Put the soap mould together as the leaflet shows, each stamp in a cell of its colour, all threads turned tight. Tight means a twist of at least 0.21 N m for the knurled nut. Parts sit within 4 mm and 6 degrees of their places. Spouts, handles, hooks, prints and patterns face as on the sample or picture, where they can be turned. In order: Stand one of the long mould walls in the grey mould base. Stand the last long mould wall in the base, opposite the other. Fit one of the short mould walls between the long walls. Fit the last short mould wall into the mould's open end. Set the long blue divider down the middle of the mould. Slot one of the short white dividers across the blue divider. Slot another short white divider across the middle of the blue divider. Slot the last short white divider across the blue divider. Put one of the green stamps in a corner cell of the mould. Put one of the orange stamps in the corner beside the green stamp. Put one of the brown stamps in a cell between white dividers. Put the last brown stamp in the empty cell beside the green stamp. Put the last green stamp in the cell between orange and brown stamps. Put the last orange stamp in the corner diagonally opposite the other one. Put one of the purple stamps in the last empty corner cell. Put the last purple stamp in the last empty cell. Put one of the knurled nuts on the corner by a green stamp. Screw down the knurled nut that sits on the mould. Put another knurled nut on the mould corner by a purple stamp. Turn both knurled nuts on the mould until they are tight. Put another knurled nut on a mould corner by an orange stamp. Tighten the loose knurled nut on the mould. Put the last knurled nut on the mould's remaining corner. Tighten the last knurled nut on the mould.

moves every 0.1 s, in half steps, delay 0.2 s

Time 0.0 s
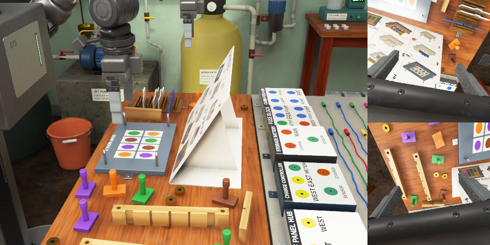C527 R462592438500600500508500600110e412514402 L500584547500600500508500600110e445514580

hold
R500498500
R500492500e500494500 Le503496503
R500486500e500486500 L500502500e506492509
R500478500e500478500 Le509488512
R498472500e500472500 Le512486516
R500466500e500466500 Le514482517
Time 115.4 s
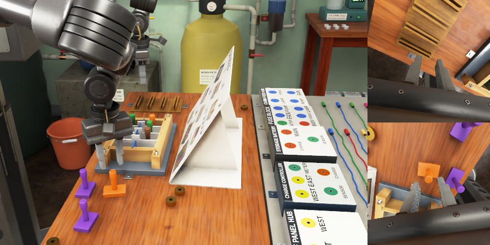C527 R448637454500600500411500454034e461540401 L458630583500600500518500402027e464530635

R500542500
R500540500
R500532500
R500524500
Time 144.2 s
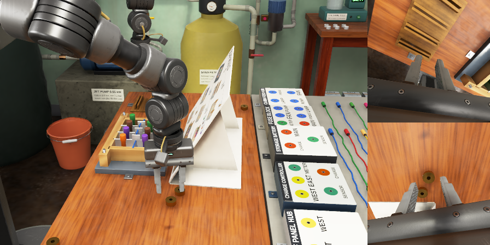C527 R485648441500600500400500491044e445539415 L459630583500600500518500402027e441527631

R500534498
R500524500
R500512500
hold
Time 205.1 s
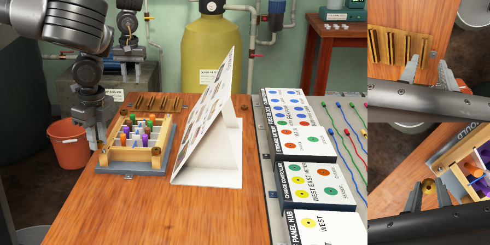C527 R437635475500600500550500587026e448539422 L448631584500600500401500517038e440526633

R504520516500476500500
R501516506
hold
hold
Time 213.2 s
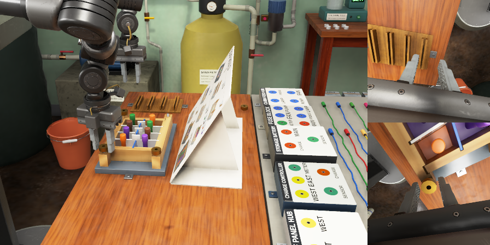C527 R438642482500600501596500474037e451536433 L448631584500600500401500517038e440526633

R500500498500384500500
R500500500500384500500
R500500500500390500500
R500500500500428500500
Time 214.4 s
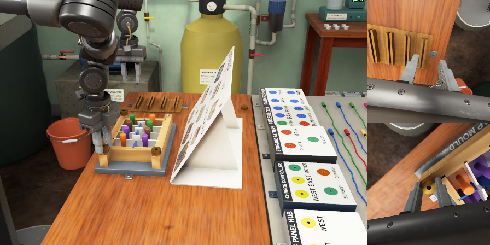C527 R438642482500600501551500586026e452535434 L448631584500600500401500517038e440526633

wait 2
R500500500
hold
R500502500500508500500
R500502500500544500500e500502500
R500502500500584500500
R500502500500608500500
R500502500500616500500
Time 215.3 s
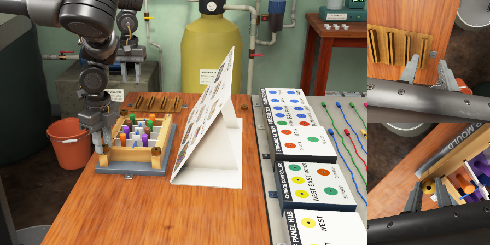C527 R438642482500600501559500581025e452535434 L448631584500600500401500517038e440526633

R500502500500618500500
R500502500500618500500e498512490
R500502500500616500500
R500502500500618500500
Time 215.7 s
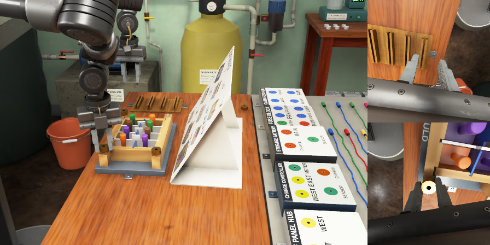C527 R438642482500600501598500518025e451538432 L448631584500600500401500517038e440526633

R500502500500618500500
R500502500500616500500e497514497
R500502500500616500500
R500500500500618500500
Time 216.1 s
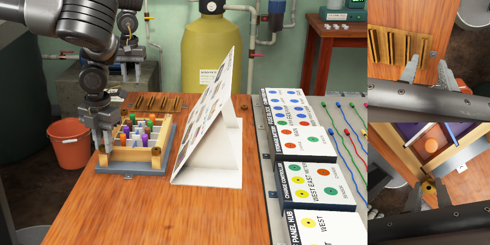C527 R438642482500600500582500443025e450541431 L448631584500600500401500517038e440526633

R500500500502618500500
R500500500502618500500e497508495
R500500500500616500500
R500500500500616500500
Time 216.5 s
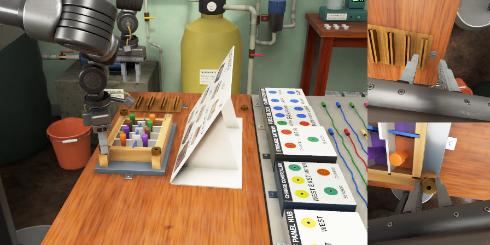C527 R438642482500600500518500402025e450544430 L448631584500600500401500517038e440526633

R500500500500616500500
R500500500500618500500
R500500500500618500500
R500500500500616498500e497510497
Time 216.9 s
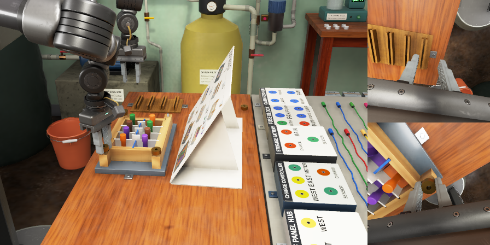C527 R438642482500600499444499417025e449546429 L448631584500600500401500517038e440526633

R500500500500616498500e500502498
R500500500500616500500e504488507
R500500500500616500500
R500500500500616500500e500500498
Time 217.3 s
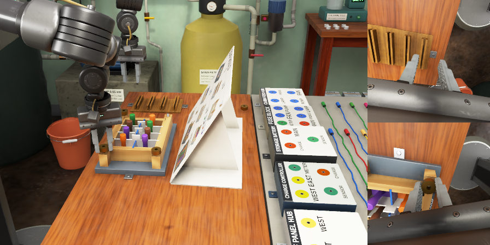C527 R438642482500600499402500482025e448548428 L448631584500600500401500517038e440526633

R500500500500618498500
R500500500500616498500
R500500500500616500500e496510493
R500500500500608500500
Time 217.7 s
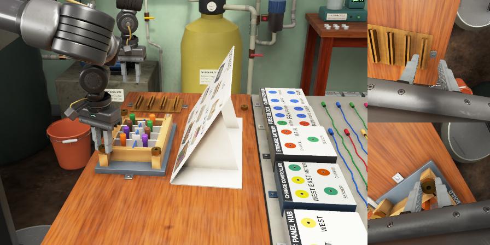C527 R438642482499600499418500557025e448547428 L448631584500600500401500517038e440526633

R500500500500572498500
hold
hold
R500500500500500500500
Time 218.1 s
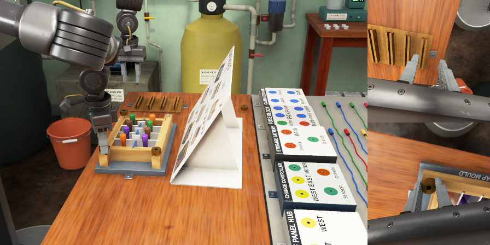C527 R438642482499600500472500596025e448550427 L448631584500600500401500517038e440526633

hold
hold
hold
R500500500500500500512
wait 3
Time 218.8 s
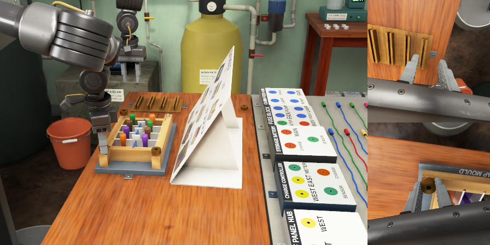C527 R438642482499600500475500597025e448550427 L448631584500600500401500517038e440526633

R500498500
hold
R500500500500476500500
R500500500500434500500
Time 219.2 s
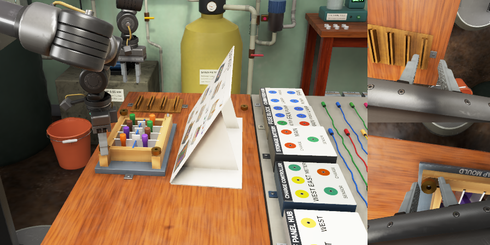C527 R438642482499600500475500597037e448550427 L448631584500600500401500517038e440526633

R500500500500400500500
R500500500500386500500e506484509
R500500500500384500500
R500500500500384498500
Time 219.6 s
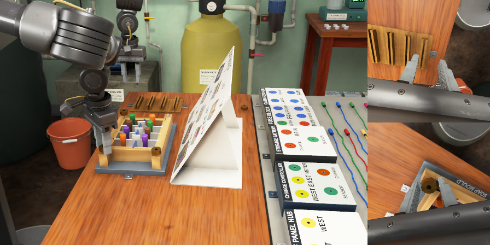C527 R438642482499600500435500576037e448549427 L448631584500600500401500517038e440526633

R500498500500384500500
R500500498500384500500e505482505
R500500498500382500500
R500500500500382500500
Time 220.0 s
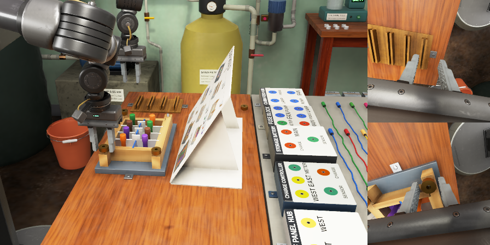C527 R438642482500600499400500508037e449546429 L448631584500600500401500517038e440526633

R500500502500384500500
R500500502500384500500
R500500500500384500500e504484509
R500498500500384500500
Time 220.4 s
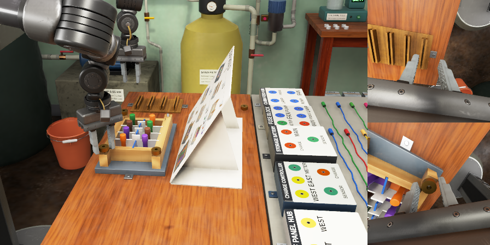C527 R438642482500600500425500434037e450544430 L448631584500600500401500517038e440526633

R500498500500384500500
R498500500500384500500
R498500500500384500500e504486507
R500500500500384500500
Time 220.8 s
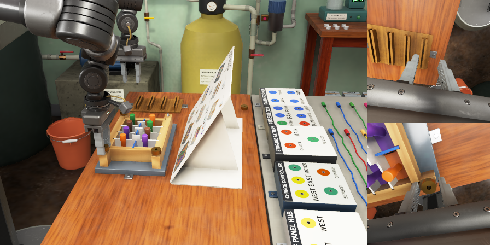C527 R438642482500600500493500400037e450541431 L448631584500600500401500517038e440526633

R500500500500384500500
R500500500500384500500e503486505
R500500500500384500500
R500498500500384500500
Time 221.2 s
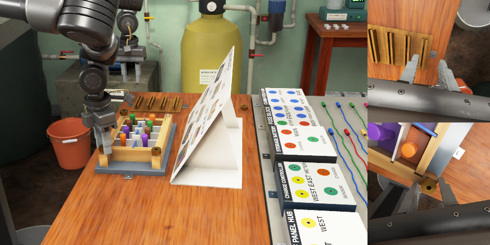C527 R438642482500600500565500424037e451539432 L448631584500600500401500517038e440526633

R498498500500384500500
R498500500500384500500e499506494
R500500498500382500500
R500500498500384500500
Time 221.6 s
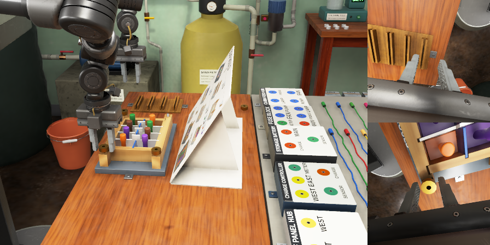C527 R438642482500600501600500493037e452536434 L448631584500600500401500517038e440526633

R502500500500386500500
R500500502500384500500e503486514
R500500500500406500500
R500498500500448500500
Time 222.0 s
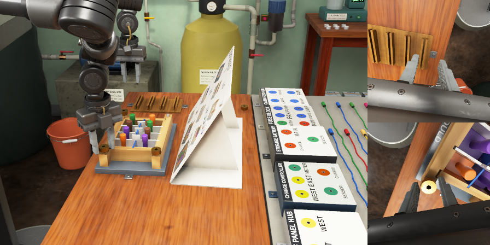C527 R438642482500600501576500565037e452536434 L448631584500600500401500517038e440526633

hold
R500500498500498500500
R498500500500500500463
R498502500
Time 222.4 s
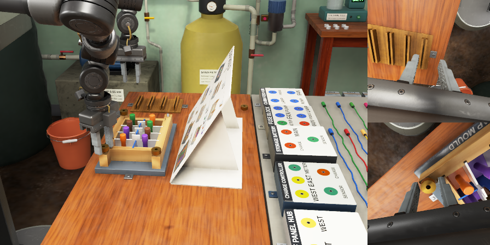C527 R438642482500600501551500586037e452534435 L448631584500600500401500517038e440526633

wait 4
R500502500
hold
R500502500500524500500
R500502500500566500500
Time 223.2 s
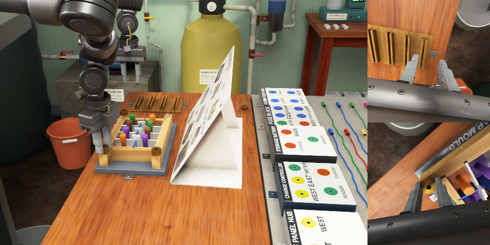C527 R438642482500600500551500586025e452534435 L448631584500600500401500517038e440526633

R500502500500602500500
R500502500500616500500e497514495
R500502500500618500500
R500502500500618500500
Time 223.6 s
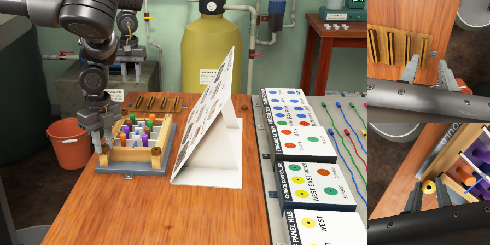C527 R438642482500600500578500563025e452536434 L448631584500600500401500517038e440526633

R500502500502618500500 L500500500
R500502500502616500500e496514491
R500502500500616500500
R500502500500616500500
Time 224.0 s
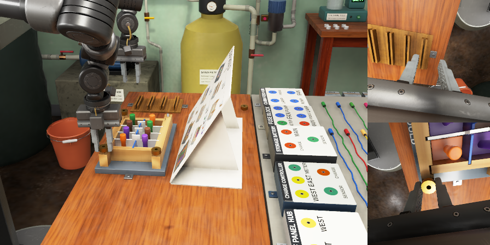C527 R438642482500600501599500489025e451539432 L448631584500600500401500517038e440526633

R500502500500616500500
R500502500500616500500e497514497
R500502500500618500500
R500502500500618500500
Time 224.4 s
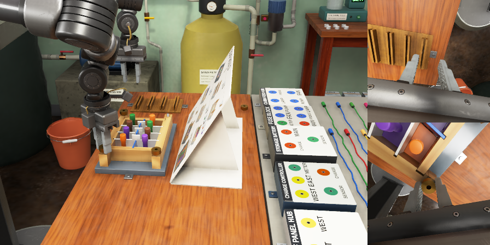C527 R438642482500600500563500422025e450541431 L448631584500600500401500517038e440526633

R500502500500618500500
R500502500500616500500e497512497
R500502500500618498500
R500502500500618498500
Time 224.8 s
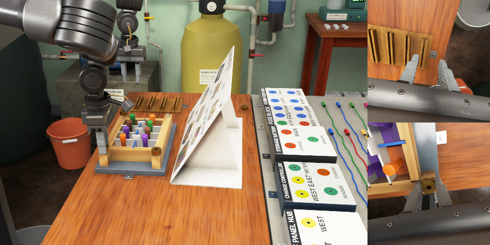C527 R438642482500600500490500401025e449544430 L448631584500600500401500517038e440526633

R500502500500618500500
R500502500502618500500e495512495
R500502500502618500500
R500502500500616500500
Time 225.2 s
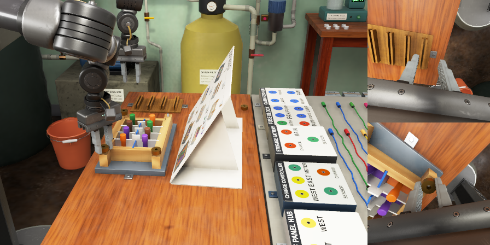C527 R438642482500600499422500437025e449547429 L448631584500600500401500517038e440526633

R500502500500616500500e502494502
R500502500500618500500
R500502500500616498500e502496498
R500502500500616498500
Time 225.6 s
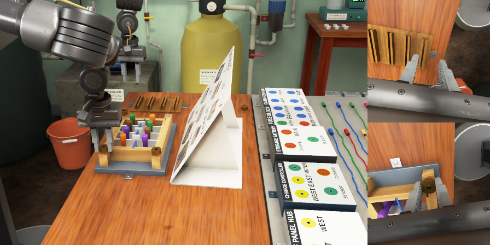C527 R438642482499600499401499511025e448548428 L448631584500600500401500517038e440526633

R500502500500616498500
R500500500500616498500e496512493
R500500500500592498500
R500500500500552498500
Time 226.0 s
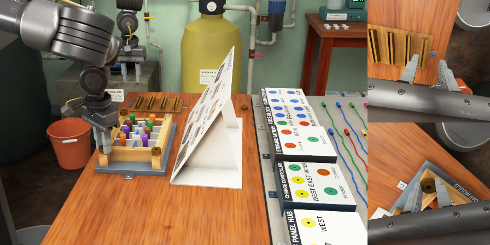C527 R438642482499600500438500578025e448548427 L448631584500600500401500517038e440526633

hold
hold
hold
R500500500500500498512
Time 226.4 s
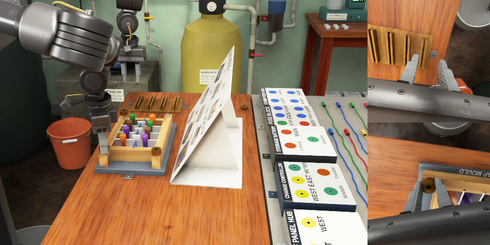C527 R438642482499600500475500597025e448550427 L448631584500600500401500517038e440526633

hold
hold
R500498500500500500500
R500498500500476500500
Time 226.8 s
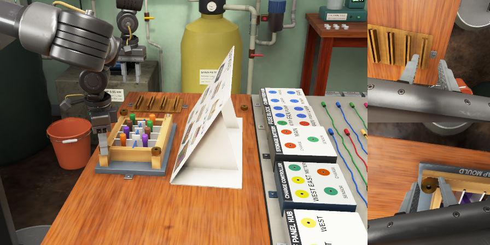C527 R438642482500600500475500597037e448550427 L448631584500600500401500517038e440526633

R500500500500434500500
R500500500500400500500e505486505
R500500500500386500500
R500498500500386500500
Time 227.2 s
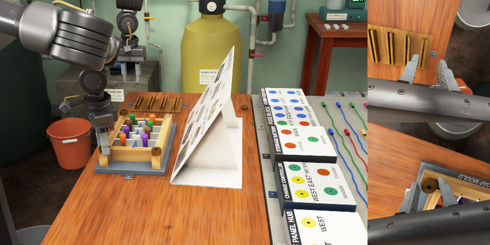C527 R438642482500600500450500587037e448549427 L448631584500600500401500517038e440526633

R500500500500384500500
R500500500500382500500e506482509
R500500498500384500500
R500500500500384498500
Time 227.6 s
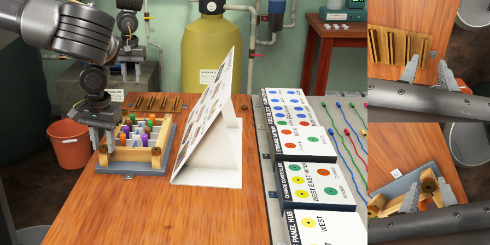C527 R438642482500600500404500526037e449547428 L448631584500600500401500517038e440526633

R500500500500384498500
R500500500500382500500
R500500500498384500500e506484509
R500500500498384500500
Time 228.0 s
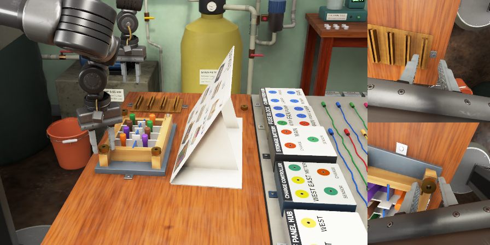C527 R438642482501600500413500451037e449544429 L448631584500600500401500517038e440526633

R500498500500382500500
R500498500500382500500e503484505
R500500500500382500500
R500500500500384500500
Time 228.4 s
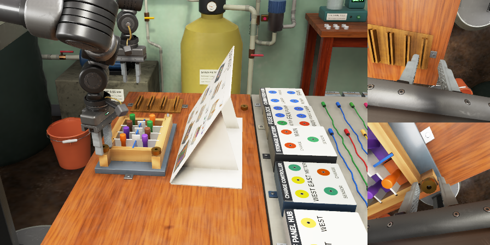C527 R438642482500600500473500404037e450542431 L448631584500600500401500517038e440526633

R500500500500386500500
R498500500500384500500e504484507
R498500500500384500500
R500498500500384500500
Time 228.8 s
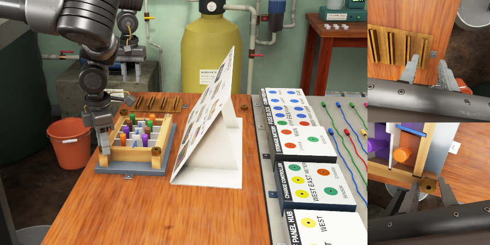C527 R438642482501600500549500413037e451539432 L448631584500600500401500517038e440526633

R500500500500384500500
R500500500500384500500e499502496
R500500500500384500500
R500500498500384500500
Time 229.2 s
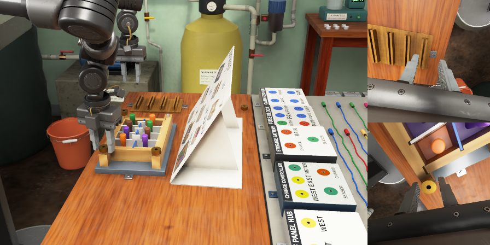C527 R438642482501600501596500473037e451536434 L448631584500600500401500517038e440526633

R500500500500384500500
R498500500500384500500e500498502
R500500500500384500500e497508497
R500500500500408500500
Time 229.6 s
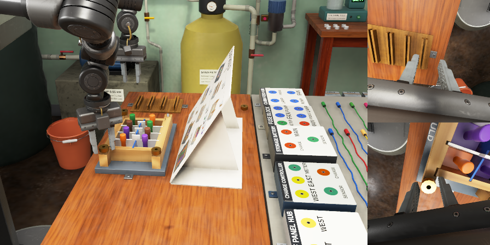C527 R438642482500600501587500549037e451536434 L448631584500600500401500517038e440526633

R500500498500448500500
hold
hold
R500498500500502500463
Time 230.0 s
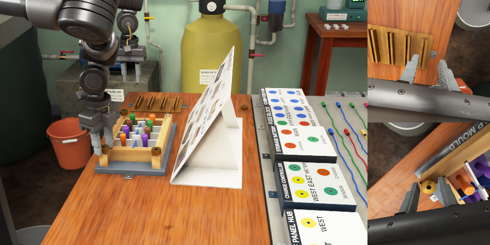C527 R438642482499600501551500586037e451537433 L448631584500600500401500517038e440526633

R500500500
hold
hold
R500500500
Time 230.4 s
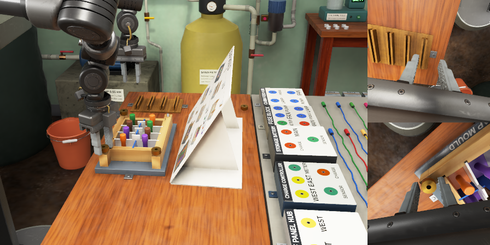C527 R438642482499600501551500586029e451537433 L448631584500600500401500517038e440526633

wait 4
R500502500
R500502500500522500500
R500502500500564500500
R500502500500600500500
R500502500500614500500
